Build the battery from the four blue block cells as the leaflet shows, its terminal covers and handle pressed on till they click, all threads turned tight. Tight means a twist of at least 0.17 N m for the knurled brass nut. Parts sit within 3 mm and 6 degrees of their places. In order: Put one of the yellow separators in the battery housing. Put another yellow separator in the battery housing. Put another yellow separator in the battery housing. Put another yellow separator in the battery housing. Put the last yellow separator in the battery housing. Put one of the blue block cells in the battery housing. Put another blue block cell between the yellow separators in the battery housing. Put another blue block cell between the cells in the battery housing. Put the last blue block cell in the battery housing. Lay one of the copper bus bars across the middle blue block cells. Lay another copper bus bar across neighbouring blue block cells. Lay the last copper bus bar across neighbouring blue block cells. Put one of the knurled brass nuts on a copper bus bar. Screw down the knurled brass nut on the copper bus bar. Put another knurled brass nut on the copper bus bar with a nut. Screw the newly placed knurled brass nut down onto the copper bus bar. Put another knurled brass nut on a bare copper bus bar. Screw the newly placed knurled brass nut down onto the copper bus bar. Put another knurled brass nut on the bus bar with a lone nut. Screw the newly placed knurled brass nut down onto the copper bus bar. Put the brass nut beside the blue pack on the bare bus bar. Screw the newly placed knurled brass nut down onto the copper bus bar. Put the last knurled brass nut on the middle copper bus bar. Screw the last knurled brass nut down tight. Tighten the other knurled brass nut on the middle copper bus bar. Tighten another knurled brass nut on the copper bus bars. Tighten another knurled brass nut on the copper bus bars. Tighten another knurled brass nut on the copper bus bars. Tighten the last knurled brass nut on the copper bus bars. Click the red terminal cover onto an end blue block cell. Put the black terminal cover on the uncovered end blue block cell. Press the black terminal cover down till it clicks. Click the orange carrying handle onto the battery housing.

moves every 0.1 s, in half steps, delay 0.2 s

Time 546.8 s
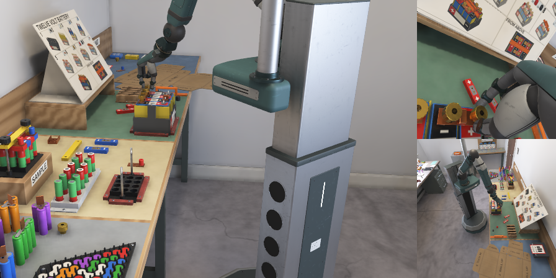C522 R449621674501600500420500560007t510530625i519560626m507545570e508490635

Rt504498500i499502500
Rt503496500i499505500
R500500497t501496500i500504500
Rt494498500i505502500
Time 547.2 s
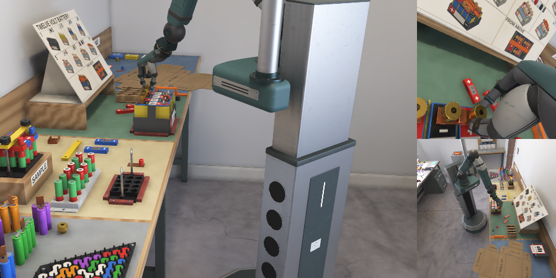C522 R450621674501600500420500560010t515528624i516562626m507545570e508490635

Rt488502500i511498500
Rt485506500i513494500
Rt490508500i510493500
Rt498509500i503492499
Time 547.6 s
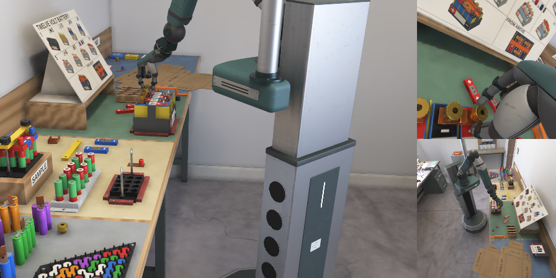C522 R450621674501600500420500560013t508527625i524564626m507545570e508490635

Rt506510499i496490497
Rt509511498i493488496
Rt510507499i494492497
Rt510506499
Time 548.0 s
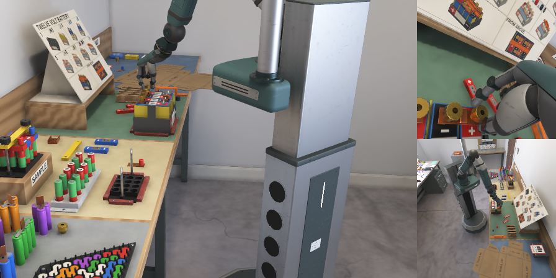C522 R450621674501600500420500560000t503535624i529555625m507545570e508490635

R500498503t510506499i495492497
Rt510507498i494492496
Rt510508497i494492496
Rt510510497i494491496
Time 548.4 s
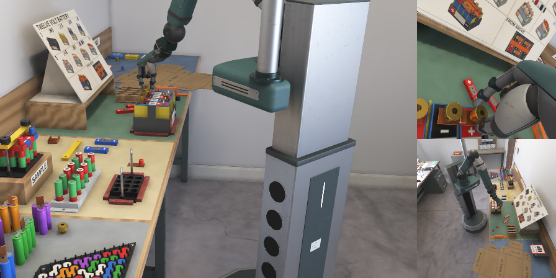C522 R449621674501600500420500560003t506533625i526557626m507545570e508490635

Rt509511496i495490496
Rt508512496
Rt507512496
Rt502499500i498501500
